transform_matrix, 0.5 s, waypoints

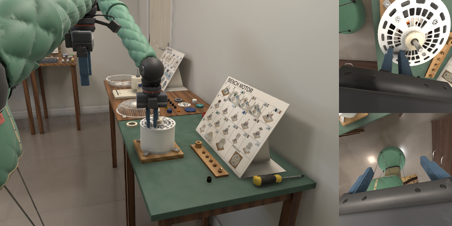R 453 -184 369, 0 0 -100, 0 -100 0, 110. L 663 -13 138, 0 0 -100, 100 -8 0, 14. Camera 511 -948 540, 21 91 -35, 98 -22 3
right matrix: 1.000 0.000 -0.002 0.453 0.000 -1.000 0.000 -0.184 -0.002 0.000 -1.000 0.369; gripper: 0.110
left matrix: 0.076 0.997 -0.001 0.663 0.997 -0.076 0.001 -0.013 0.001 -0.002 -1.000 0.138; gripper: 0.014

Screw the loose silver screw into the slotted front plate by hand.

right matrix: 1.000 0.000 -0.002 0.453 0.000 -1.000 -0.004 -0.184 -0.002 0.004 -1.000 0.369
left matrix: 0.083 0.997 -0.001 0.663 0.997 -0.083 0.001 -0.013 0.001 -0.001 -1.000 0.138; gripper: 0.000
